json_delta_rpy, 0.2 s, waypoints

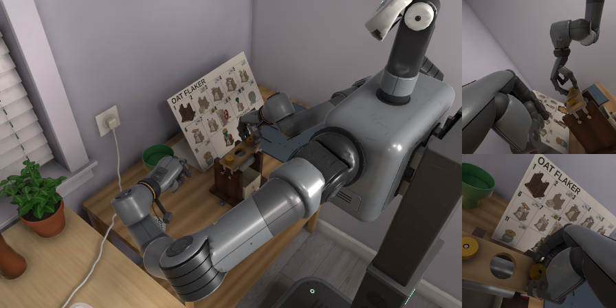R 465 -41 191, 0 0 -100, 98 -19 0, 31, tips 17 23 123, 26 71 125, 6 71 125, -13 40 66. L 459 241 245, 16 -65 -74, -18 72 -67, 0, tips 23 -44 80, 24 -48 124, 6 -44 75, -13 -40 67. Base. Camera -179 725 1090, 50 -52 -69, -72 -69 0

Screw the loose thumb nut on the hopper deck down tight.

{"right": {"position": {"x": -1.4, "y": -1.1, "z": 0.9}, "rotation": {"roll": 0.4, "pitch": 0.3, "yaw": 22.0}, "thumb": {"thumb_x": 0.1, "thumb_y": 0.1, "thumb_z": 0.0}, "index": {"index_x": -0.5, "index_y": 0.1, "index_z": 0.0}, "middle": {"middle_x": 0.0, "middle_y": 0.1, "middle_z": 0.0}, "ring": {"ring_x": -0.2, "ring_y": 0.3, "ring_z": -0.2}}, "left": {"position": {"x": 0.0, "y": -0.3, "z": 0.1}, "thumb": {"thumb_x": 0.1, "thumb_y": -0.5, "thumb_z": -0.4}, "index": {"index_x": 0.0, "index_y": 0.9, "index_z": -0.2}, "middle": {"middle_x": 0.0, "middle_y": 0.5, "middle_z": 0.3}, "ring": {"ring_x": 0.1, "ring_y": 0.5, "ring_z": -0.5}}}
